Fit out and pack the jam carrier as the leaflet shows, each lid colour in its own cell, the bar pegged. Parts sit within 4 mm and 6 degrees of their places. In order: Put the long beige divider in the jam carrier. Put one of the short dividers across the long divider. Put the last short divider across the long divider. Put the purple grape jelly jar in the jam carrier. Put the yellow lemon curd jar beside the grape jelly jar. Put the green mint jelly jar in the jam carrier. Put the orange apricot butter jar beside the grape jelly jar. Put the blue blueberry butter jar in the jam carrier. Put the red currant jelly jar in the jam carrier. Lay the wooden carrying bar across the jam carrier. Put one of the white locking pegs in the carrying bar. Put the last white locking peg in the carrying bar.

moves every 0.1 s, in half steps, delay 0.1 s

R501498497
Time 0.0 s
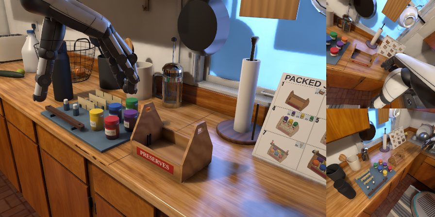C522 R465540382500600500589501546136t521485675i530648677m506649678r482650673l460647646e386488274

B500503500
R499500498 B500510500
B501520500
B501531500
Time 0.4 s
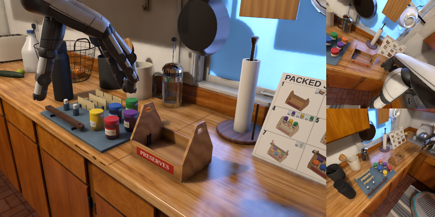C522 R464540384499600500589501546136t521485675i530648677m506649678r482650673l460647646e385488275

B501540500
B501547500
B502554499
B502560499
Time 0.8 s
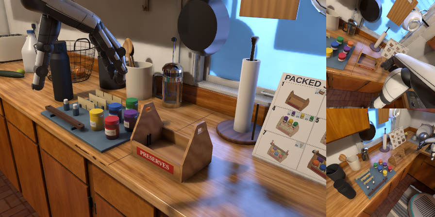C522 R456541401499600500589501546136t521485675i530648677m506649678r482650673l460647646e378488290

B502565500
B502567500
B502568500
B502567500
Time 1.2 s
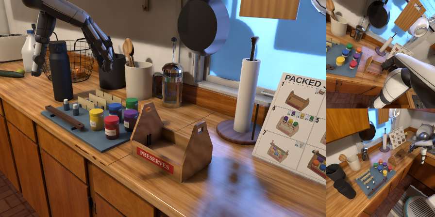C522 R444541426500600500589501546136t521485675i530648677m506649678r482650673l460647646e366488315

B502565500
B501562499
B501557499
B501551500
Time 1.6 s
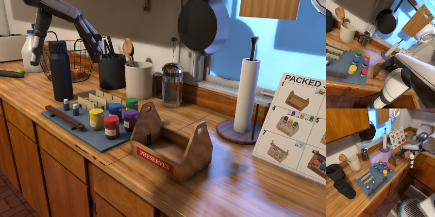C522 R431541451500600499589501546136t521485675i530648677m506649678r482650673l460647646e354488340

B502543500
B501534500
B501524500
B500515500
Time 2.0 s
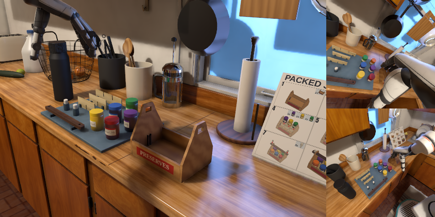C522 R424541467500600499589501546136t521485675i530648677m506649678r482650673l460647646e345488358

hold
hold
hold
hold
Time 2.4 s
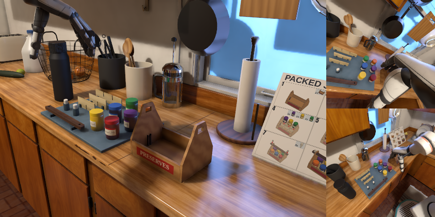C522 R423540469500600499589501546136t521485675i530648677m506649678r482650673l460647646e344488361

hold
hold
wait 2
Ri498500500m500486500r500495501
Ri495500500m500451489r500467498l502482507
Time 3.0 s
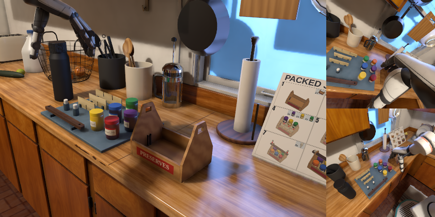C522 R423541469500600499589501546136t521485675i530648677m506649678r482650673l460647646e344488361

Ri493500499m502422457r502419471l506440504
Ri494500499m503433436r503417436l510412472
Rm503465447r503449428l508432436
Rr501487452l503470440
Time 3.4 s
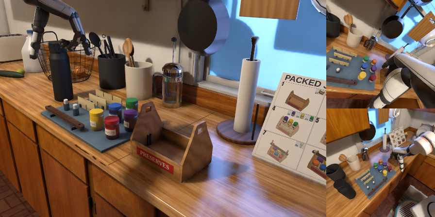C522 R423541469500600499589501546101t521484675i522648676m508565625r484560626l468567635e344488361

Rm500497490r501500482l501498469
Rm500500493r500501495l500502490
Rr500500498
Rt500502500i500493502r500500499
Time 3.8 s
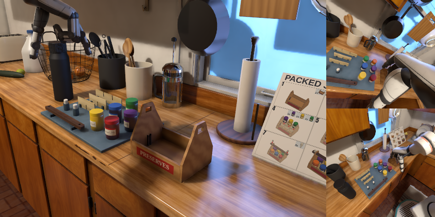C522 R423541469500600499589501546099t521484675i522648676m508561606r486557595l470555587e344488361

R501484508t500507501i500486502l501500499
R504466524500498500500t500512501i500482501
R509470555501494497500t500515501i500487500
R513488584501492497500t500513500i500488500
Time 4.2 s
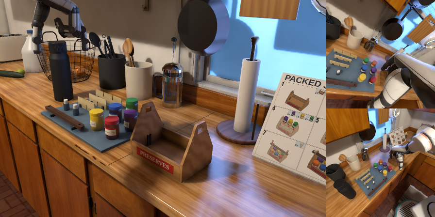C522 R423536473500600500588500547081t522494676i522631678m508562605r486557594l470555585e345488363

R517500602501492497500t500513500i500487500
R518500604503492497500t500513500i500487500
R517498602505492498500t500513500i500487500
R515498603505492498500t500511500i500488500
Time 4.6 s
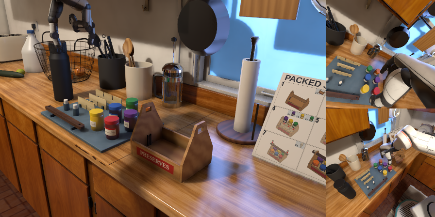C522 R427535495502600500585499552056t522511677i522616678m508562605r486557594l470555585e354488380

R517502602507492495500t500510500i500488500
R518504604507492495500t500510500i500489500
R515508603507492497500t500510500i500489500
R516514600505492498500t500510500i500489500
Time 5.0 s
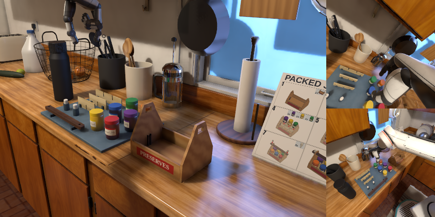C522 R431536518504600502582496557036t522524677i522601678m508562605r486557594l470555585e362493398

R517524597505492498500t500510500i500489500
R514536596507492497500t500511500i500489500
R513550588507492495500t500511500i500494500
R512560582507492495500t500511500i500495500
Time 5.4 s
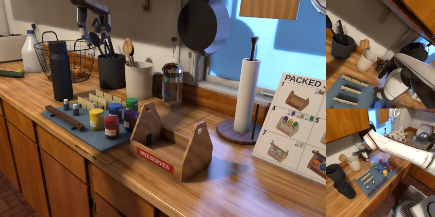C522 R434543540505600503579494562017t522537677i522588678m508562605r486557594l470555585e369503417

R512574571505494498500t500511500i500497500
R511584559505496498500t500505498i501491498r500500499l500500499
R509594544505496498500t499500500i500498500r500500499
R506598532t500501500i500499500r500499500
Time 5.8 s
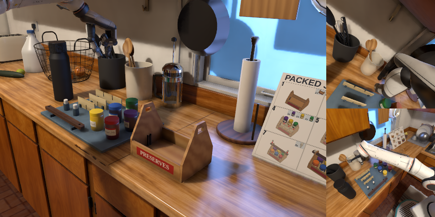C522 R437560555506600505576492565002t522548676i523581677m508562605r486557593l470555585e373513430

R503602523t501513497i501490497m500500498r500500498l501501498
R502604514504498498500t500502500i499502500m500500501r500500501l501500500
R500602504t499499501i499504501m500500501
R499594498l500500501
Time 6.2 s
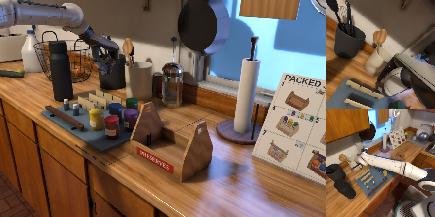C522 R438583559507600506575491566000t522553675i523578677m508562605r486557593l470555584e374517433

R498578496t500498501
R498554496
R499526498
hold
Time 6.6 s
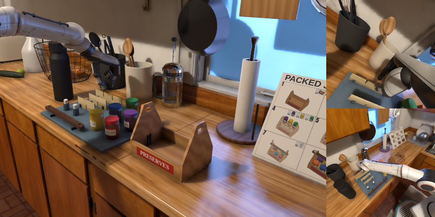C522 R438598559507600507575490566002t521549677i522583678m508562606r486557594l470556585e374518434

R498498496
hold
hold
R498514496
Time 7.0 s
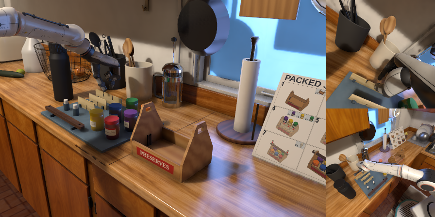C522 R438598559507600507575490566002t521549677i522583678m508562606r486557594l470556585e374518434

R497536497
R497546497
R499536498500502500500
R500520496
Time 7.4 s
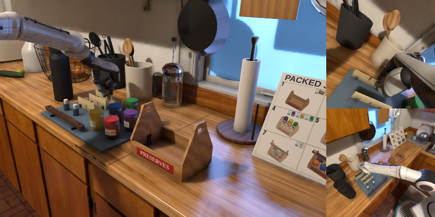C522 R437606559507600507575490566002t521549677i522583678m508562606r486557594l470556585e375520435

R498508496
hold
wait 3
R500496496
R499494494
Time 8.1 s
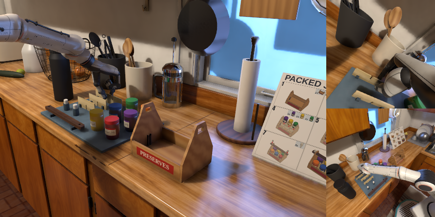C522 R437608559507600507575490565002t521549677i522583678m508562606r486557594l470556585e375520436

hold
hold
hold
Rt500506500i500496500
R499500498
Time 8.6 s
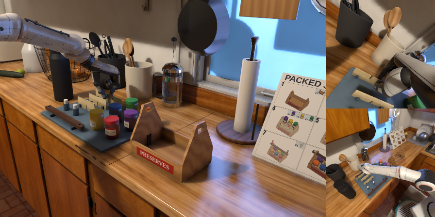C522 R437608559507600507575490565002t521549677i522583678m508562606r486557594l470556585e375520436

Rt500506500i501495500
Rt500505500i501495500
R498496496t500505500i501495500
Rt501507497i501493497m500500499r500500499
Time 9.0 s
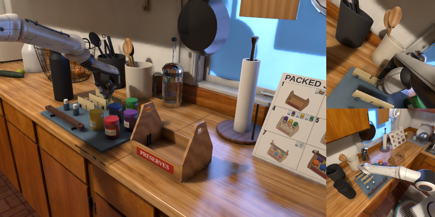C522 R438608559507600507575490565000t521555677i523578679m508562606r486557594l470556585e375520436

Rt502521491i503479491m500500496r500501496l501500497
R499494498t504534484i506467483m500499495r500500496
R499470498t504537482i507464481m500500495r500500496l501501496
R498442496m501500495r500500496l501501496
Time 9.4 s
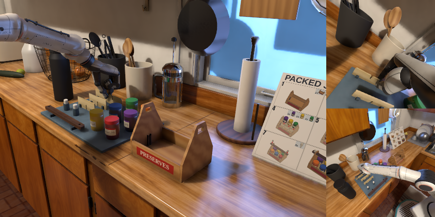C522 R437607559507600506575491565000t522558676i523576678m508561601r486557590l470556582e375520436

R500414491m501500496r500500496
R505400487m500500496r500501496l501501497
R514394476500502500500t505536483m500500496r500501496l500501497
R520398467498504501500
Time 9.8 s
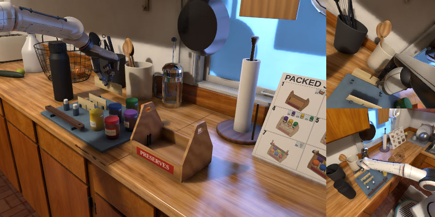C522 R438589558507599507575490565000t522558676i524576678m509562596r486558586l470557577e374516432

R529406452498506501500m500500496r499501496l500501497
R537418440500506500500m500500496l500501497
R546432425500508500500
R551448418498510501500m500501497r500502498l500501498
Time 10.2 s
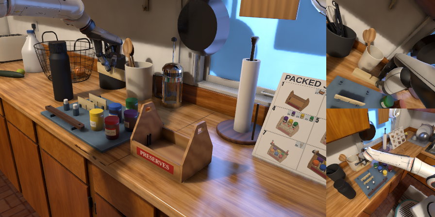C522 R445570547508599507578490562000t522558676i524576678m509562591r486558581l469559574e374509425

R554468415498510501500
R558480409498510501500
R557488407498512501500m500501500r499502499
R557494407500512500500
